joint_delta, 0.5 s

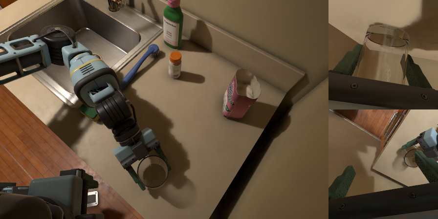R joints 144 16 -90 91 -60 97 -103, 431 -24 268, 0 0 -100, 0 100 0, 110. L joints 84 48 -70 114 69 -41 3, 528 75 39, 40 -70 -58, 87 50 0, 74. Torso joints 432. Camera 547 -14 611, 5 45 -89, 99 -11 0

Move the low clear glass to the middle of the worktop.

R501500500500500500500500 L528504498509516488511496
